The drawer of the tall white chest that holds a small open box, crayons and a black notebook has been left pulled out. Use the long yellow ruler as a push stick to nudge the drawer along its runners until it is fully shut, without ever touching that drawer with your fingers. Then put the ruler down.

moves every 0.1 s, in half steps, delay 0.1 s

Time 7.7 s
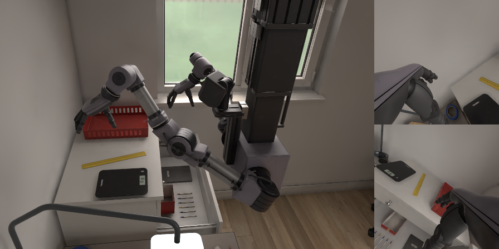C533 R501680577500600500401500488096t515488623i526605624m505606625r484606622l460602603e560680635 L425646472500600500599500512096t515512623i526395624m505394625r484394622l460398603e501659465

hold
R500498500 L500498500
R500492500e500492500 L500492500e500492500
R500484500e497486500 L500484500e500484500
R500476500e496478501 L500476500e498476501
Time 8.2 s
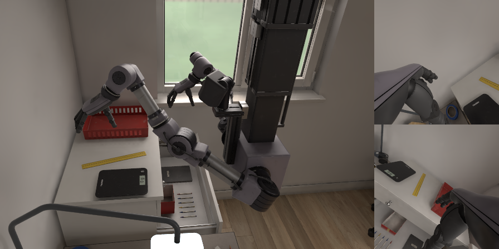C533 R501678577500600500401500488096t515488623i526605624m505606625r484606622l460602603e560678635 L425645472500600500599500512096t515512623i526395624m505394625r484394622l460398603e501657465

R500468500e497468500 L500468500e498468501
R500460500e502458499 L500460500e500460500
R500452500e513444498 L500452500e504450499
R499446498e530430494 L498448501e509440499
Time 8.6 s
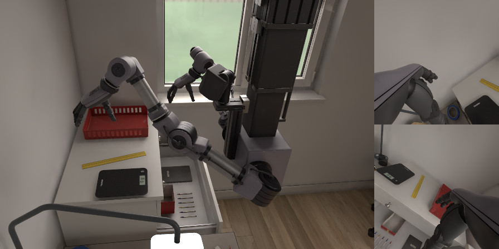C533 R501670577500600500401500488096t515488623i526605624m505606625r484606622l460602603e561669635 L425637472500600500599500512096t515512623i526395624m505394625r484394622l460398603e501649465

R500448500e521434495 L500448500e507442500
R500452500e509446499 L500452500e504448499
R499456498e498458501 L500456500e500456500
R500458500e496460501 L500456500e500458500
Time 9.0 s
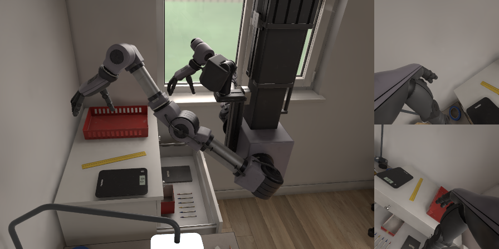C533 R501660577500600500401500488096t515488623i526605624m505606625r484606622l460602603e564657634 L425626472500600500599500512096t515512623i526395624m505394625r484394622l460398603e503637464

R500456500e498458501 L500456500e500458500
R500454500e502454499 L500456500e500456500
R500458500e496460501 L500458500e498460501
R500456500e498458501 L500456500e500456500
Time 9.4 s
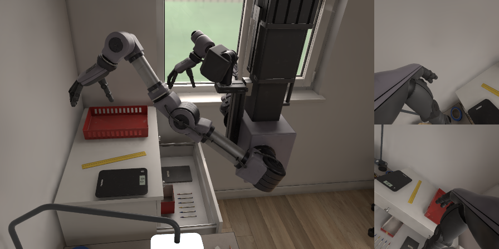C533 R501651577500600500401500488096t515488623i526605624m505606625r484606622l460602603e564648634 L425617472500600500599500512096t515512623i526395624m505394625r484394622l460398603e502628464

R500458500e496460501 L498458501e498460501
R500456500e500454500 L500456500e500454500
R500458500e498458501 L500458500e500458500
R500460500e498460501 L500458500e500460500
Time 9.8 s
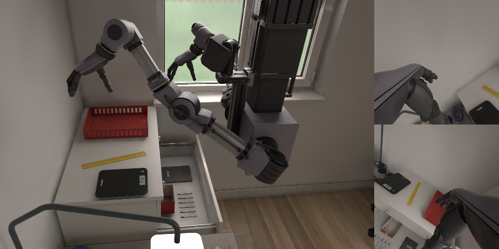C533 R501642577500600500401500488096t515488623i526605624m505606625r484606622l460602603e564639634 L425608472500600500599500512096t515512623i526395624m505394625r484394622l460398603e502619464

R500458500e496460501 L500460500e498460501
R500456500e502454499 L500456500e500456500
R500458500e502456499 L500458500e500456500
R500458500e500458500 L500458500e500458500
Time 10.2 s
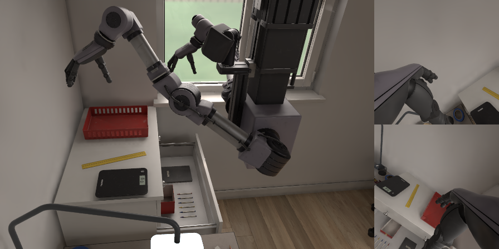C533 R501633577500600500401500488096t515488623i526605624m505606625r484606622l460602603e564630634 L425599472500600500599500512096t515512623i526395624m505394625r484394622l460398603e502610464

R500458500e500458500 L500458500e500458500
R500458500e498458501 L500458500e500458500
R500458500e500458500 L500458500e500458500
R500456500e502456499 L500458500e500456500
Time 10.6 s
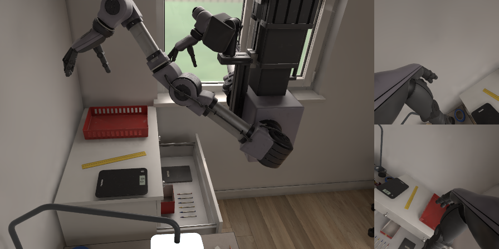C533 R501624577500600500401500488096t515488623i526605624m505606625r484606622l460602603e564621634 L425590472500600500599500512096t515512623i526395624m505394625r484394622l460398603e502601464

R500458500e502456499 L500456500e500456500
R500458500e498458501 L500458500e500458500
R500458500e500458500 L500456500e500458500
R500460500e496462501 L500460500e498462501
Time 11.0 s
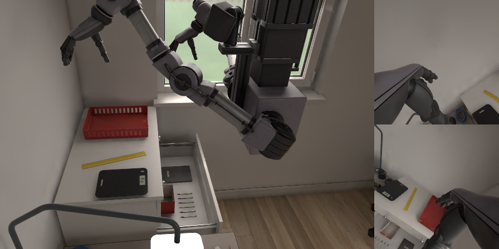C533 R501615577500600500401500488096t515488623i526605624m505606625r484606622l460602603e564612634 L425582472500600500599500512096t515512623i526395624m505394625r484394622l460398603e502593464

R500458500e498460501 L500458500e500460500
R500460500e496460501 L500460500e498460501
R500458500e500458500 L500458500e500458500
R500460500e494462502 L500460500e498462501
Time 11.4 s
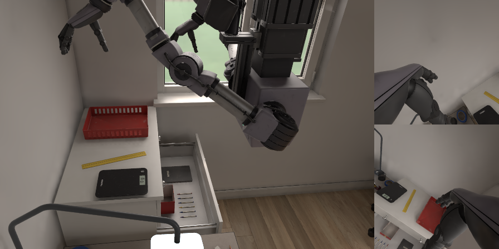C533 R501607577500600500401500488096t515488623i526605624m505606625r484606622l460602603e564604634 L425573472500600500599500512096t515512623i526395624m505394625r484394622l460398603e502584464

R500464500e481474504 L500464500e494470502
R499474498e467492506 L500476500e490482503
R500482500e478492503 L500484500e494488502
R500492500e496492501 L500492500
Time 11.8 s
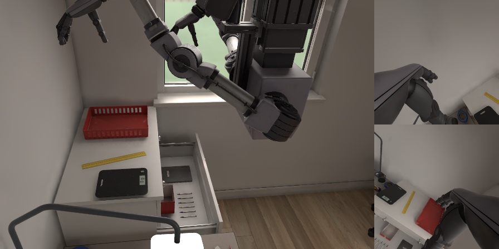C533 R501601577500600500401500488096t515488623i526605624m505606625r484606622l460602603e559601635 L424567472500600500599500512096t515512623i526395624m505394625r484394622l460398603e501580465

L500496500
hold
hold
hold
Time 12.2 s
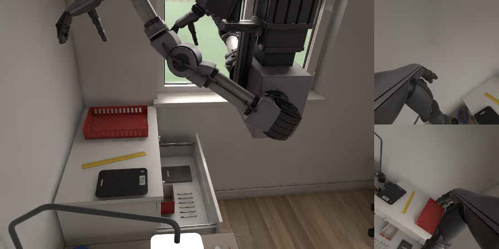C533 R501601577500600500401500488096t515488623i526605624m505606625r484606622l460602603e559600635 L424567472500600500599500512096t515512623i526395624m505394625r484394622l460398603e501579465

R481510491493506505500t500502501i500498501m500498500r500498500l500499501
R460524482487512506500t500505501i499495501m500494500r500495500l501496502
R443534472483518510500t500508501i499492501m500491500r501492500l501494503
R437538466481522511500t500510501i499491500m500490500r501490500l501493503
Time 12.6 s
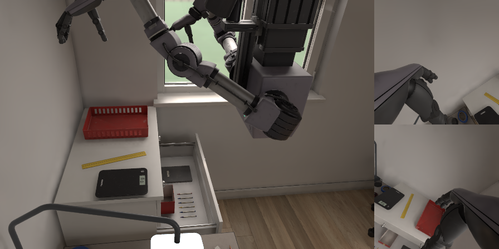C533 R494605574496600493400496495091t515493624i525599626m505600625r484601622l461598605e551606635 L424567472500600500599500512096t515512623i526395624m505394625r484394622l460398603e501579465

R431542461476524515500t500510500i499491500m500490500r501490500l501494503e456530497
R427544463475526513500t500510500i499490500m500490500r501490500l501494502e462532495
R426546465473526514500t500510500i499490500m500490500r501490500l502493502e470528496
R427548466474524516500t500511500i499490500m500489500r501489500l502491501e446556487
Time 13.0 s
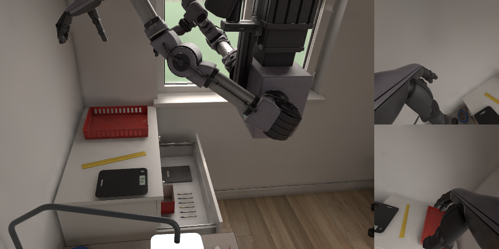C533 R478614566484596477402488515065t515506625i524586626m505587625r486587622l463589609e543613635 L424567471500600500599500512096t515512623i526395624m505394625r484394622l460398603e501579465

R425550463474526516500t500511500i499490500m500489500r501489500l502491501e416596471
R425546460474526516500t500510500i499489500m500489500r501489500l502491500e407610458
R435540468479522512500t500509500i499489500m500489500r501490500l502491500
R449536473483518510500t500509500i499494500m500495500r500495500l502490500
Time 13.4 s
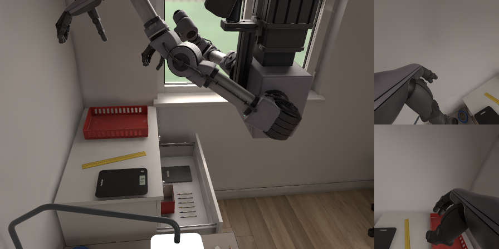C533 R463623558470589465408482534038t515519625i523573626m505573625r487573622l466577609e527632627 L424567472500600500599500512096t515512623i526395624m505394625r484394622l460398603e501579465

R468520483490512507500t500503500i500495500m500495500r500495500l501495500
Rt500503500l501495500
R497500500t500505499i500496499
Rt500501500i500499500l500499500
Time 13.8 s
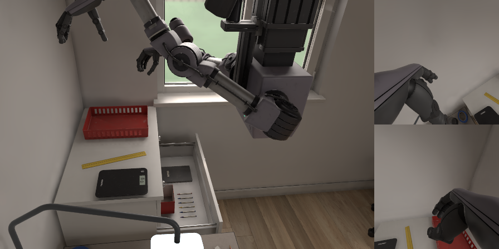C533 R458626556466586462410481539028t515525624i522567625m505568625r487568622l467569609e523638624 L424567472500600500599500512096t515512623i526395624m505394625r484394622l460398603e501579465

Rt500501500l500499500
R502500499498500501500i500501500
R503504493494500499500
R506508484487498495500
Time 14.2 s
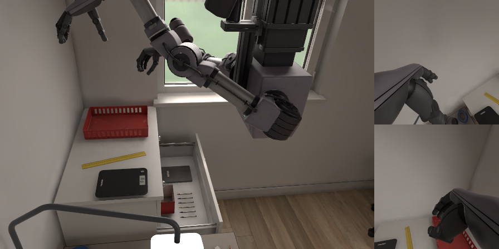C533 R459626555466585461410482540027t515526624i522567625m505568625r487568622l467569609e523638624 L424567472500600500599500512096t515512623i526395624m505394625r484394622l460398603e501579465

R509510474479498491500
R513514466472496488500
R518516456462496485500
R523516449453498479500
